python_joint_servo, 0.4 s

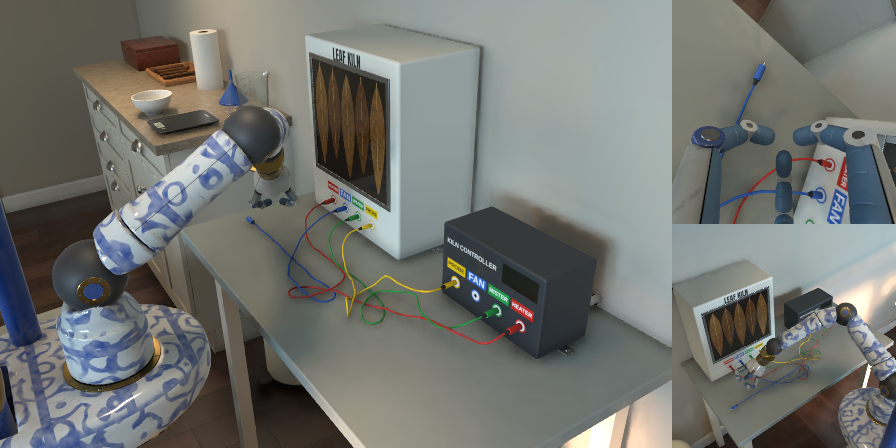R joints 6 57 60 94 117 -26 -107, 554 405 89, 28 55 -79, 95 -4 31, 23, tips 0 -20 133, 17 10 132, -17 9 133. Torso joints 536. Base. Camera -9 -947 758, 42 78 -46, 87 -50 -5
arm.servo_j([0.110, 0.988, 1.045, 1.638, 2.040, -0.447, -1.870])
arm.gripper.move(0.023)
arm.move_thumb(0.000, -0.020, 0.133)
arm.move_index(0.017, 0.010, 0.132)
arm.move_middle(-0.017, 0.009, 0.133)
torso.move(0.536)
base.move(0.000, 0.000, 0.000)

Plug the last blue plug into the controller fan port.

arm.servo_j([0.120, 1.304, 1.295, 1.445, 2.168, -0.728, -2.545])
arm.move_thumb(0.000, -0.019, 0.132)
arm.move_index(0.016, 0.009, 0.132)
arm.move_middle(-0.016, 0.009, 0.132)
torso.move(0.538)
